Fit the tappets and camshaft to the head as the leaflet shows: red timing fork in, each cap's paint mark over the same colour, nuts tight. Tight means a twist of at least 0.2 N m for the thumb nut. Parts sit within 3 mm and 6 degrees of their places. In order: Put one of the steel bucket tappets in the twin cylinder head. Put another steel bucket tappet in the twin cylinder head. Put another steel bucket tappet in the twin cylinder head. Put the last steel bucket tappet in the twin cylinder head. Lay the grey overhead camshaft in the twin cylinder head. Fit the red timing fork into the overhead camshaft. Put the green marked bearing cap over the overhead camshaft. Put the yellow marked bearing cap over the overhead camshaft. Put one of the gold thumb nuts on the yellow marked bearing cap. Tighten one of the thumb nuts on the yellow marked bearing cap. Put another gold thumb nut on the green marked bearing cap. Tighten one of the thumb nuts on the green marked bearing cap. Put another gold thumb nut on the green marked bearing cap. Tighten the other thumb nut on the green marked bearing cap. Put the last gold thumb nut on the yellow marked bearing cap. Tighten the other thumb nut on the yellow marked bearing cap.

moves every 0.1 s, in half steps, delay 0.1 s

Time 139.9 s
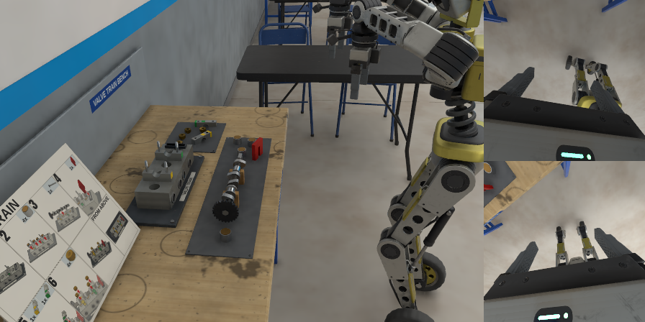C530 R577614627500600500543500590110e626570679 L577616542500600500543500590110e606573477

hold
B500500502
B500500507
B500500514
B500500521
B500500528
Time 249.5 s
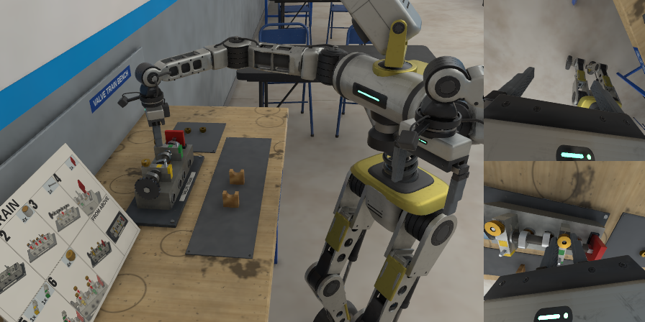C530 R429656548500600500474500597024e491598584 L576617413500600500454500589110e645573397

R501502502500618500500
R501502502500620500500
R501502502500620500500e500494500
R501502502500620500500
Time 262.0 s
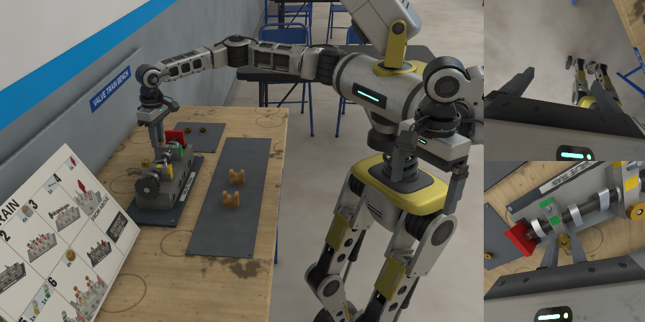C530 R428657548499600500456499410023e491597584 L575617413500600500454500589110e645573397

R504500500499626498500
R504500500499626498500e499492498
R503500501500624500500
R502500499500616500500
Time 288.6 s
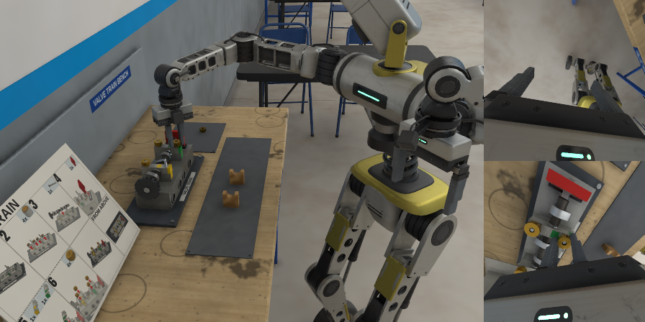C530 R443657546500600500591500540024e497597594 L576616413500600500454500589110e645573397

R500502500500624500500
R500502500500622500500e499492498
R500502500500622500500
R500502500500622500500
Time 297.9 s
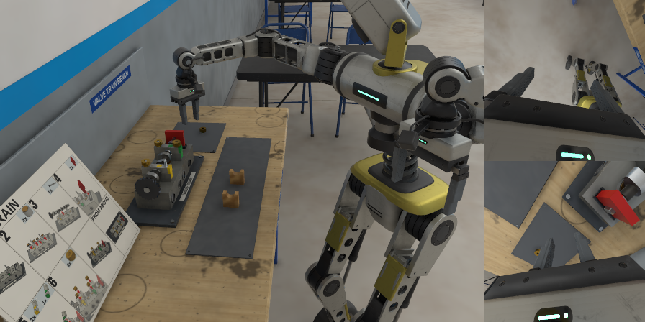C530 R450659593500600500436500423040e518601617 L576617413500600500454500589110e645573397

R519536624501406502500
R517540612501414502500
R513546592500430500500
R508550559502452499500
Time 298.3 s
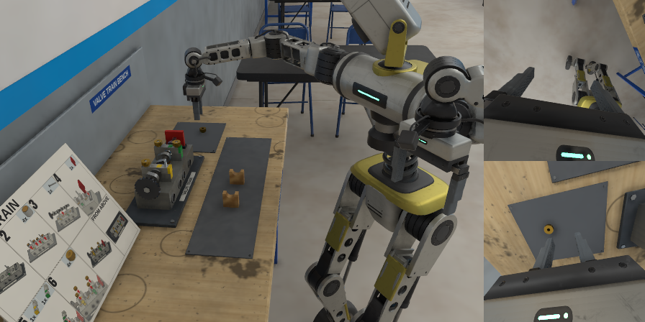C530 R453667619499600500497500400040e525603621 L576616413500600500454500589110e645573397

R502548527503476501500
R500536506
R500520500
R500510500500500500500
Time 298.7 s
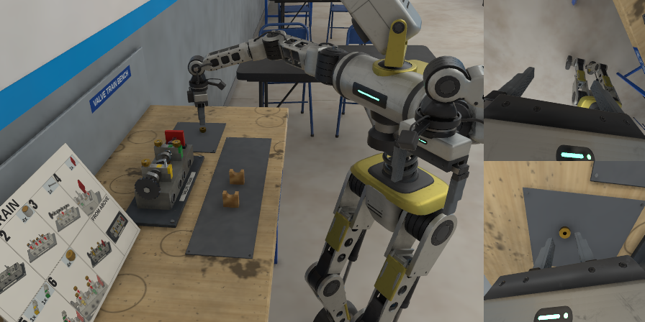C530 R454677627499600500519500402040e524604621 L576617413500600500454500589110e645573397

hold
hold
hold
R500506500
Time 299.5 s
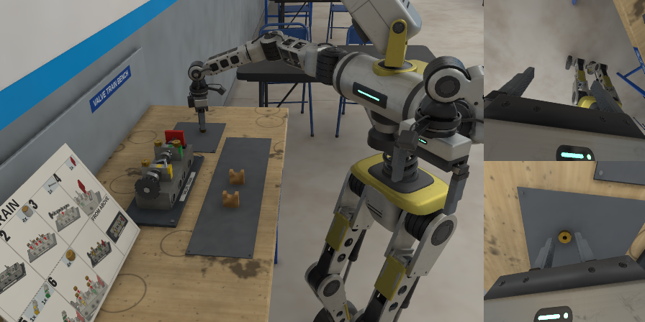C530 R454682627500600500519500402040e523604620 L576617413500600500454500589110e645573397

R500520500
R500510500
hold
hold
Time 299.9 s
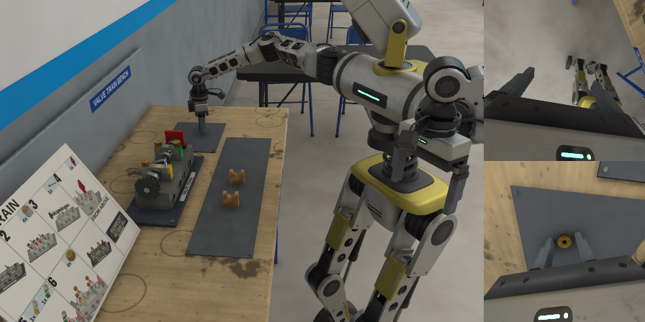C530 R454685627500600500519500402040e521604619 L576617413500600500454500589110e645573397

R500500500500500500474
hold
hold
hold
hold
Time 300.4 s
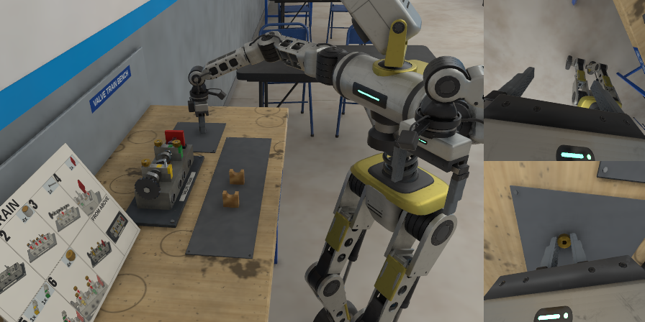C530 R454685627500600500519500402024e521604619 L576617413500600500454500589110e645573397

hold
R500482500
R501460497500498500500
R499428486500488500500
R494406470500472500500
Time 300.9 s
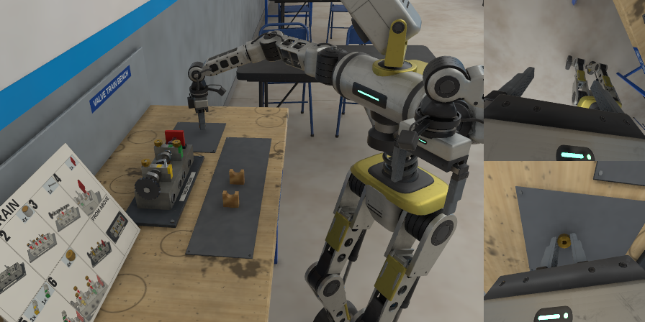C530 R454680626500600500520500402024e523604620 L576616413500600500454500589110e645573397

R491408439500444500500
R488426410500420500500
R483448388502400499500
R482462378499392498500
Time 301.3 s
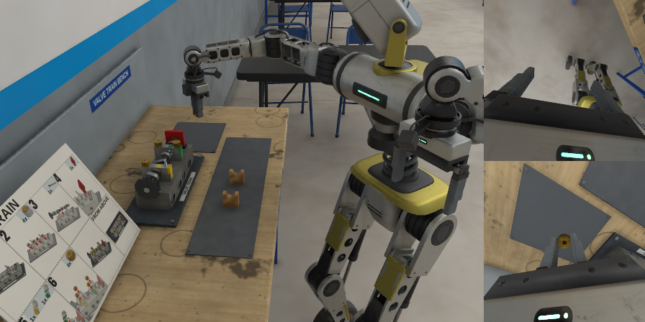C530 R452662612499600500561501421024e525603621 L576616413500600500454500589110e645573397

R481470376499388498500
R483472377499388498500
R483472377500388500500e450484460
R483472376498388501500e447478452
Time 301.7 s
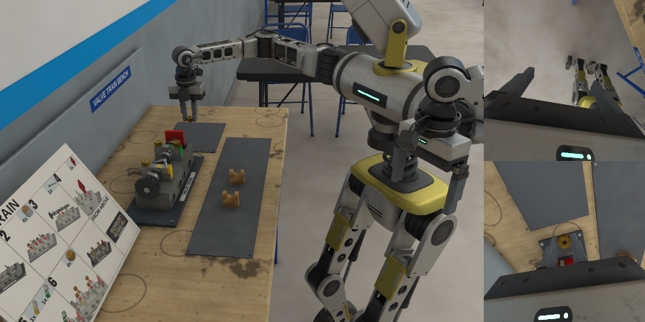C530 R449656586500600501600500492024e516601615 L576616413500600500454500589110e645573397

R481470376498388501500
R482470378500390500500
R482470378500390500500
R483472377499388498500
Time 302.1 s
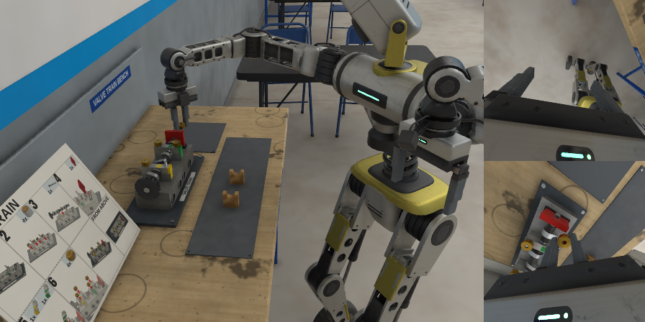C530 R445649559500600500574500567024e504597604 L576616413500600500454500589110e645573397

R483472377500388500500
R482472378500388500500e454478411
R482472380498392501500
R483478388498398501500
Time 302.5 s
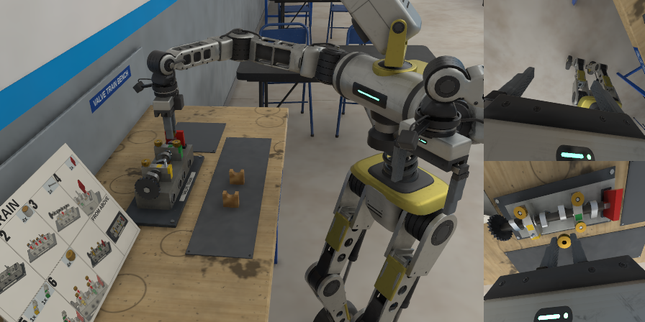C530 R441643533500600500501500600024e493593587 L576616413500600500454500589110e645573397

R487506415500420500500
R492534443500446500500
R495548472498472501500
R496542491499490503500
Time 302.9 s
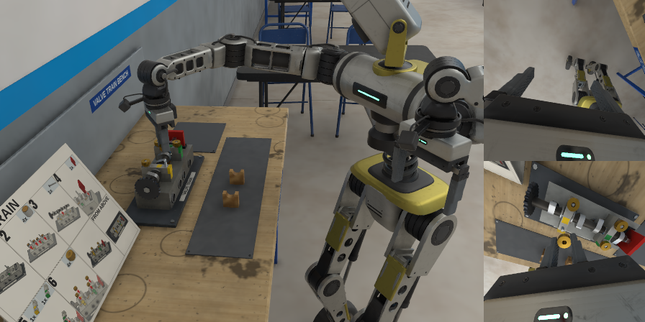C530 R439646517501600500452500588024e488593571 L576617413500600500454500589110e645573397

R500528500
R500514500500500500500
R500506500
hold
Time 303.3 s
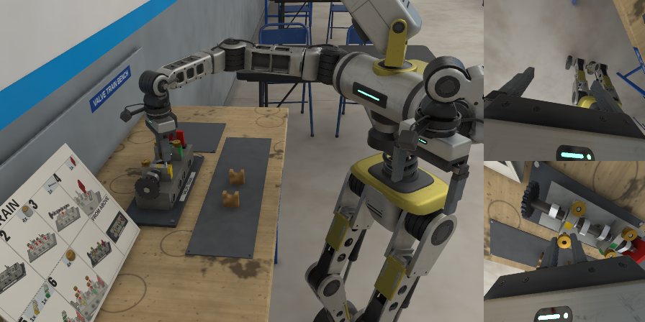C530 R439651516500600500450500586024e487596570 L576616413500600500454500589110e645573397

hold
hold
R501502502500492500500
R501508502500484500500
R503516501500488500500
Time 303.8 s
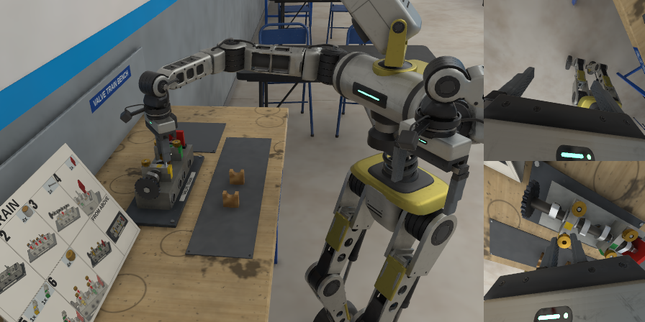C530 R439652517500600500448500585024e487596570 L576617413500600500454500589110e645573397

R502520499500494500500
R500520500
R500514500
R500508500
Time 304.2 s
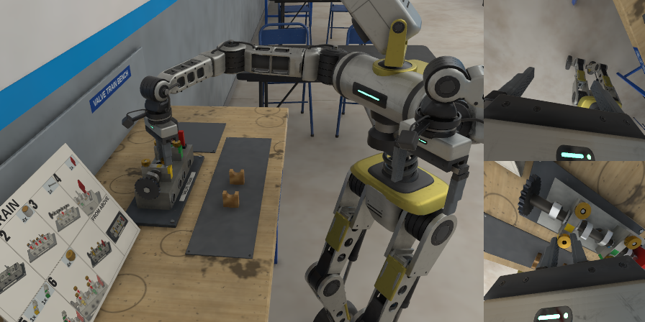C530 R439656517500600500443500582024e487598570 L576617413500600500454500589110e645573397

hold
hold
hold
R500502500500548500500
R500502500500598500500
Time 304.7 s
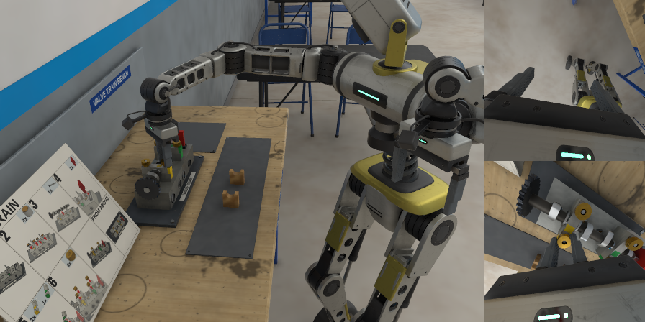C530 R439656517500600500443500582024e487598570 L576617413500600500454500589110e645573397

R500504500500618500500e499492496
R500504500500620500500
R500504500500620500500
R500504500500620500500
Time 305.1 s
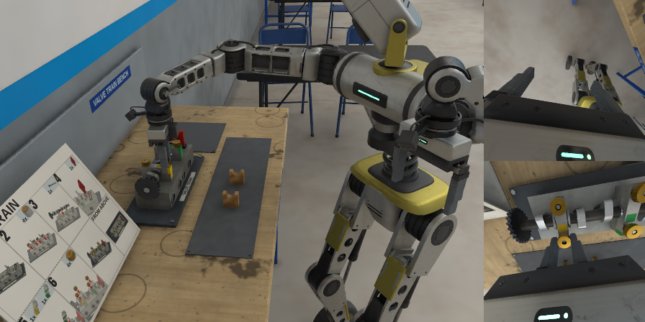C530 R439656517500600500517500599024e487597570 L576617413500600500454500589110e645573397

R500502500500620500500
R501502502500620500500
R501502502500620500500
R501502502500620500500
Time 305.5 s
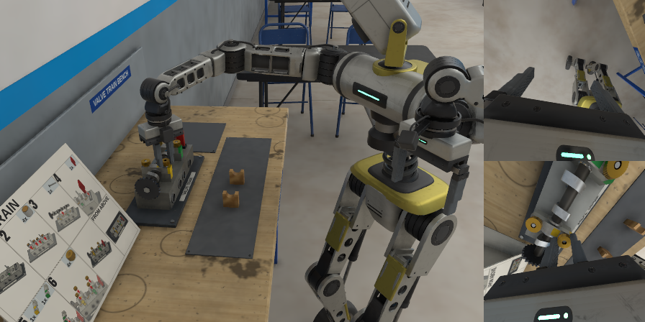C530 R439656516500600500586500550024e487597570 L576617413500600500454500589110e645573397

R501502502500620500500e499494498
R501502502500620500500
R501502502500620500500
R503502501500620500500
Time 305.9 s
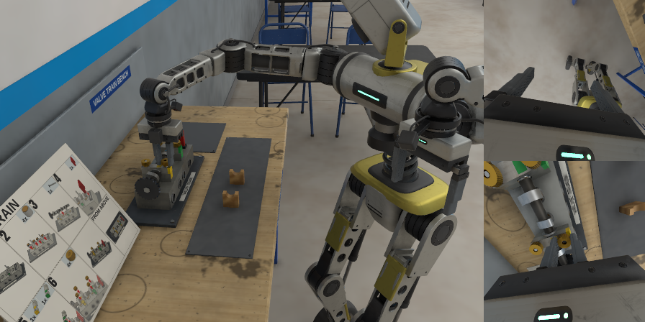C530 R439656516500600500594500466024e487596570 L576617413500600500454500589110e645573397

R503502501500620500500
R503502501500620500500e500494500
R503504501500618500500
R503504501500618500500
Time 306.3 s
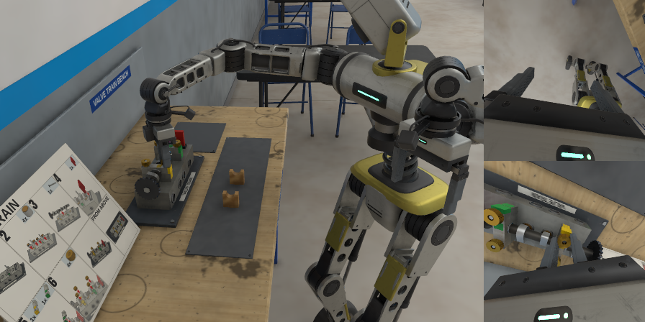C530 R439656516500600500534500406024e487596570 L576616413500600500454500589110e645573397

R503504501499620498500
R503504501499620498500e499492496
R503504501499620498500
R502504499499620498500
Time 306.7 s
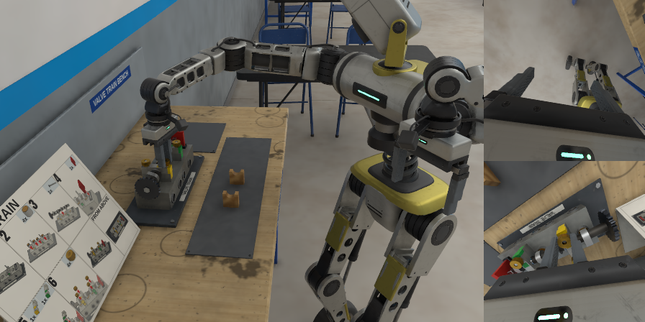C530 R439656517499600500450500413024e487594570 L576616413500600500454500589110e645573397

R502502499499620498500
R502502499500620500500
R502502499500620500500
R502502499499612498500
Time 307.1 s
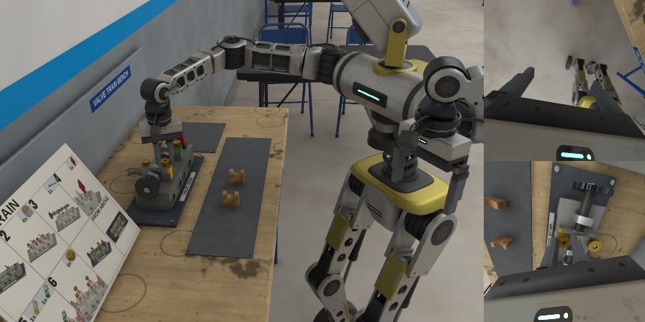C530 R439656517499600500401500483024e487593570 L576617413500600500454500589110e645573397

R502502499499570498500
R502502499500526500500
hold
hold
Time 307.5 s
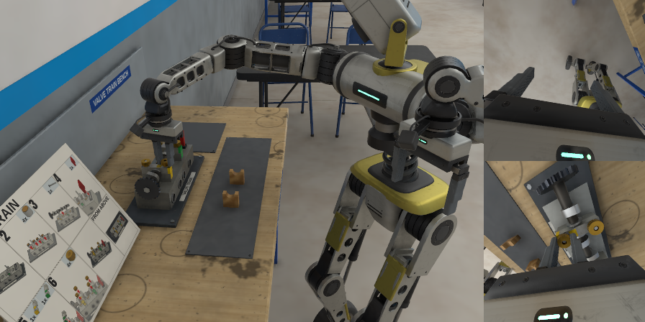C530 R439656517500600500407500535024e487593570 L576616413500600500454500589110e645573397

R502502499500488500510
R502502499499470498500
R500502500500432500500e499498498
R498500501500398500500
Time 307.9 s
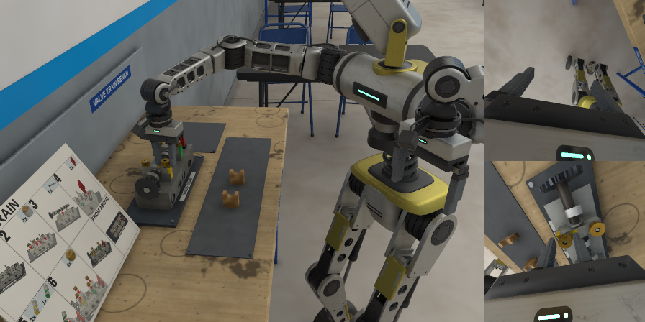C530 R439657517500600500404500527034e487594570 L576617413500600500454500589110e645573397

R500498500500382500500
R500500500500378500500
R500500500500378500500
R500500500500378500500
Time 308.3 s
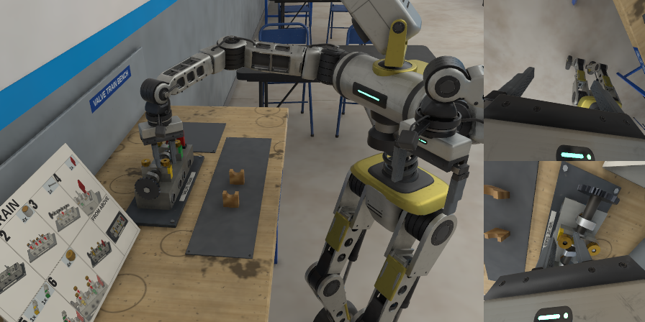C530 R439657517500600500414500449034e487594570 L576616413500600500454500589110e645573397

R500500500500378500500
R500500500500378500500
R500500500500378500500e500498500
R500500500500376500500
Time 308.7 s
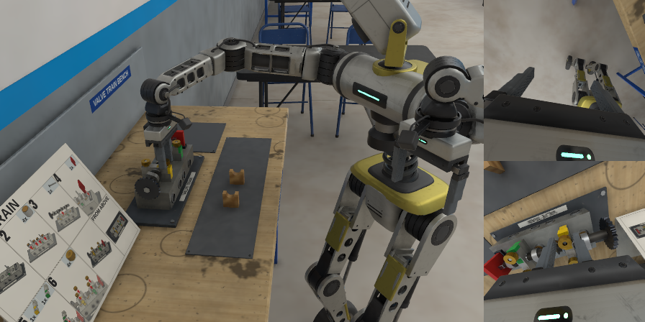C530 R439657517500600500486500401034e487596570 L576616413500600500454500589110e645573397

R499500498500376500500
R500502500500378500500
R500500500500378500500
R500500500500378500500
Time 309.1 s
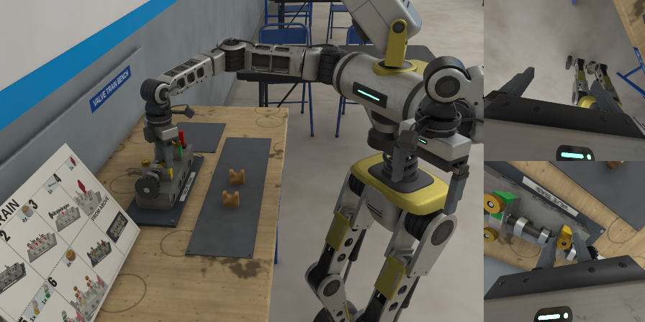C530 R439657516500600500568500427034e487596570 L576617413500600500454500589110e645573397

R500500500499378498500
R500500500499378498500
R500500500500378500500e499496498
R500500500500378500500
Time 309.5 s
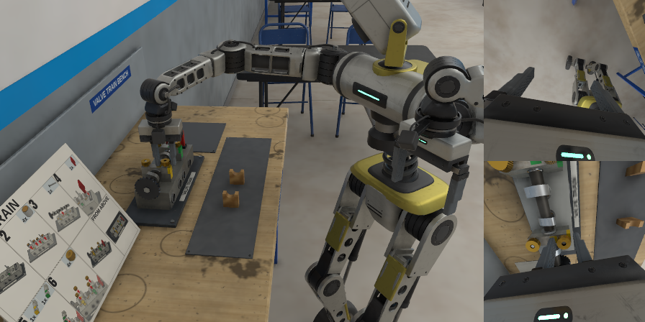C530 R439657517500600500600500508034e487597570 L576617413500600500454500589110e645573397

R500500500500378500500
R500500500500378500500
R500500500500376500500
R500500500500384500481
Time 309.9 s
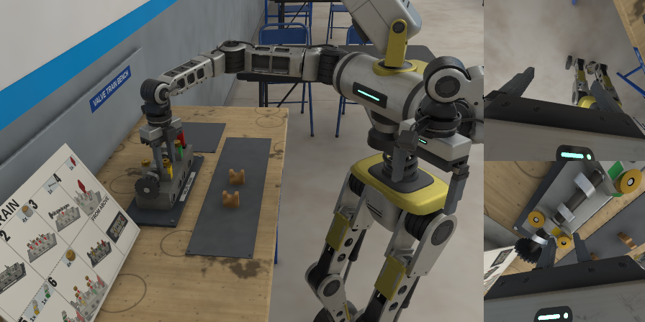C530 R439657517500600500557500582034e487597570 L576617413500600500454500589110e645573397

R500500500500420500500
R500500500
R500500500500534500500
R500500500500590500500
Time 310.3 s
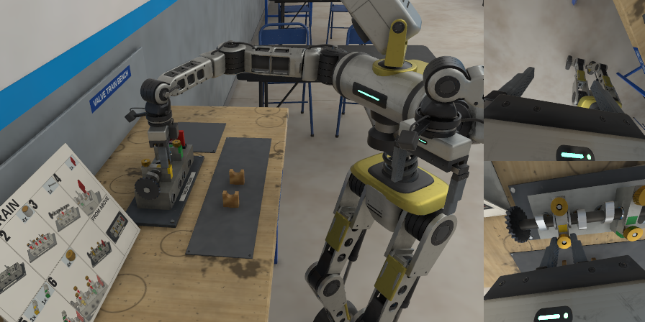C530 R439657517500600500502500600024e487598570 L576617413500600500454500589110e645573397

R500500500500618500500e499494496
R500500500500622500500
R501500502500622500500
R501500502500622500500
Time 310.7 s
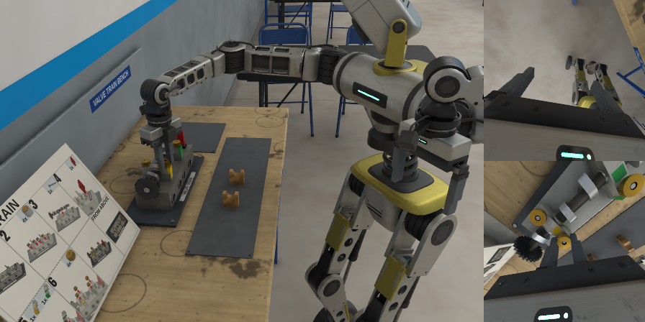C530 R439657516500600500570500572024e487597570 L576617413500600500454500589110e645573397

R501500502500624500500
R501500502500624500500e499494498
R501500502500622500500
R501500502500622500500
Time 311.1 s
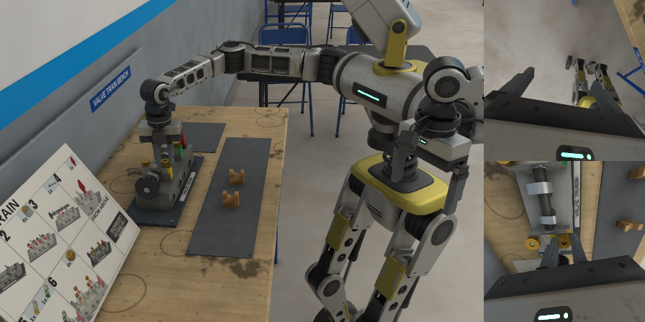C530 R439657516500600500600500490024e487597570 L576617413500600500454500589110e645573397

R501500502500622500500
R503500501500622500500e500492500
R503500501500624500500
R503500501500624500500
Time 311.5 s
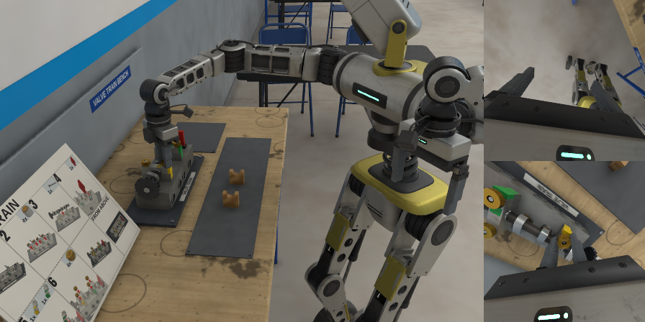C530 R439657516500600500555500417024e487596570 L576616413500600500454500589110e645573397

R503500501500622500500
R503500501500622500500
R503500501500622500500
R503500501500622500500e499490496
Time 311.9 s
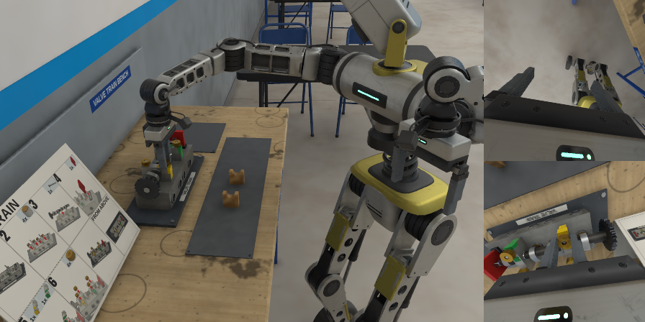C530 R439657517500600500469500405024e487595570 L576617413500600500454500589110e645573397

R502500499500622500500
R502500499500622500500
R502500499500622500500
R502500499500614500500
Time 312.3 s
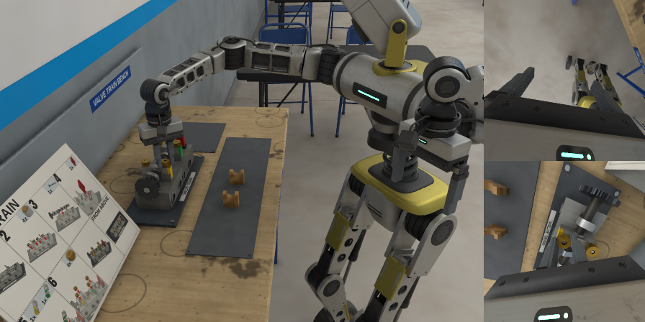C530 R439657517500600500407500465024e487594570 L576617413500600500454500589110e645573397

R502500499500574500500
hold
hold
R502500499500500500500
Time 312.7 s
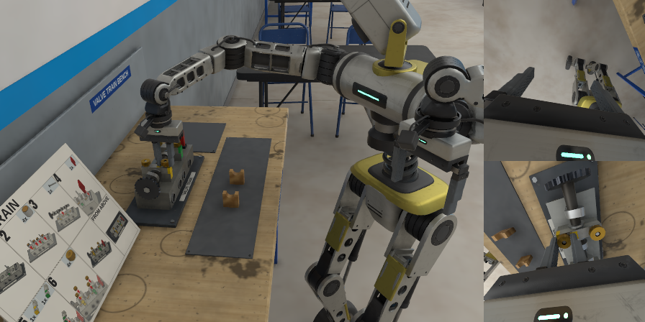C530 R439657517500600500402500519024e487593570 L576616413500600500454500589110e645573397

hold
R502500499500498500510
R502500499500488500509
R500500500500472500500
R498500501500434500500
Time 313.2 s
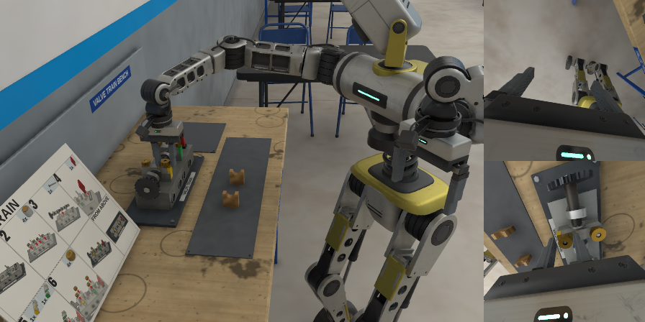C530 R439657516500600500401500513033e487593570 L576617413500600500454500589110e645573397

R498500501500398500500
R500500500500382500500
R500500500500378500500e500500500
R500500500500378500500
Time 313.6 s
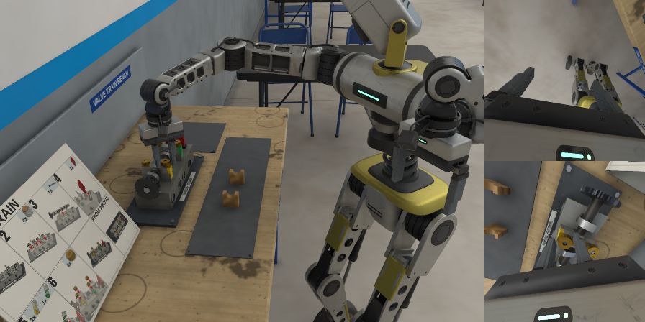C530 R439657517500600500417500444033e487595570 L576616413500600500454500589110e645573397

R500500500500378500500
R500500500500378500500
R498500501500378500500
R500500500500378500500
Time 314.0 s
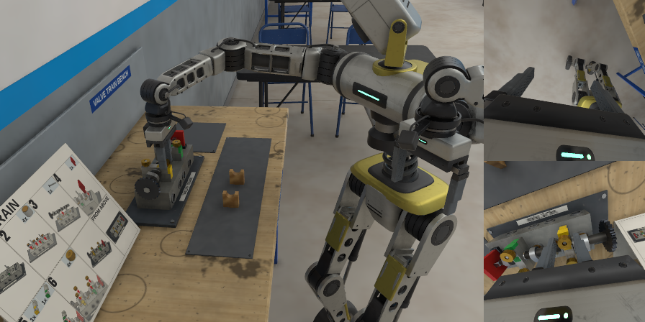C530 R439657516500600500492500400033e487595570 L576617413500600500454500589110e645573397

R500500500500376500500
R500500500500376500500e500500500
R500500500500378500500
R500500500498378501500
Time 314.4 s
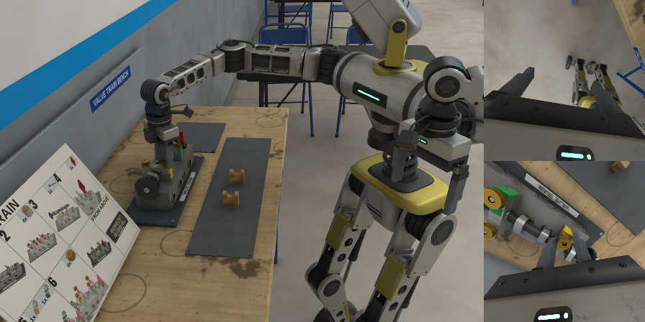C530 R439657517500600500573500432033e487596570 L576616413500600500454500589110e645573397

R500500500500378500500
R500500500500378500500
R499500498500378500500
R500500500500378500500e500500500
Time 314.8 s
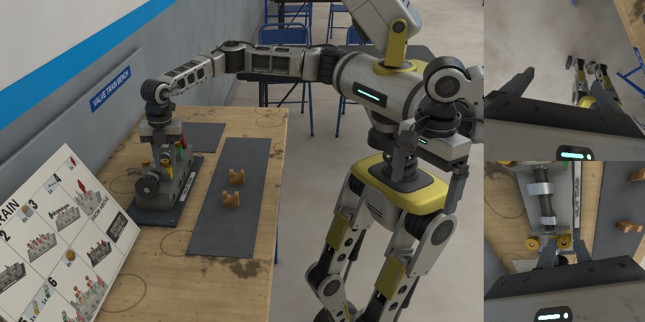C530 R439657517500600500599500514033e487597570 L576617413500600500454500589110e645573397

R500500500500378500500
R500500500500376500500
R500500500500378500500
R500500500502378499500
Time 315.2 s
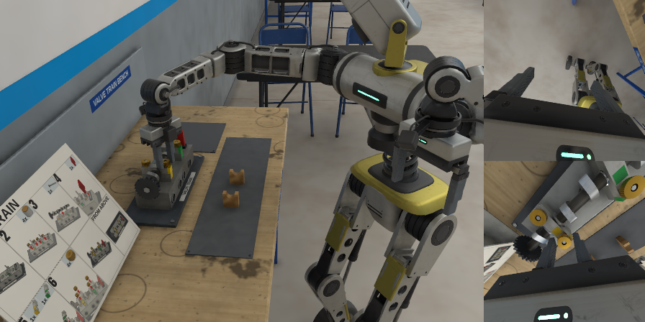C530 R439657517500600500551500586033e487598570 L576616413500600500454500589110e645573397

R500500500502384499481
R500500500500418500500
hold
R500500500500536500500e499494498
